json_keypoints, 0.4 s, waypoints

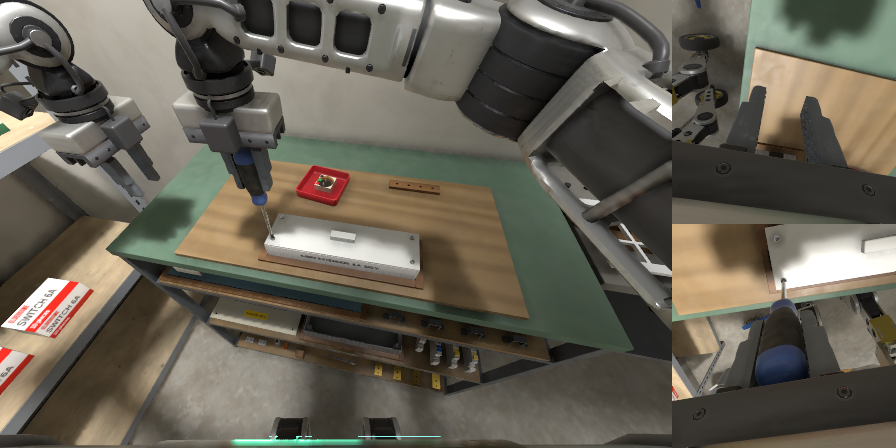R 404 124 206, 0 0 -100, -13 -99 0, 29. L 444 335 169, 0 0 -100, 98 -20 0, 32. Base. Head 0 50. Camera 116 0 449, 64 0 -77, 0 -100 0
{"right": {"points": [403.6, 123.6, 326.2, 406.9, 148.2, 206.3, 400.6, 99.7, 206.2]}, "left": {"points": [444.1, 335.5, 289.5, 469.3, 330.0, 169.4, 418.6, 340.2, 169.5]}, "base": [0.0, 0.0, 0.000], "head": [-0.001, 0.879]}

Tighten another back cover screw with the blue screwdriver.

{"right": {"points": [402.2, 124.3, 323.2, 411.2, 129.0, 203.2, 393.9, 118.9, 203.2]}, "left": {"points": [444.6, 335.8, 289.3, 469.7, 330.2, 169.3, 419.0, 340.4, 169.4]}, "head": [0.000, 0.878]}
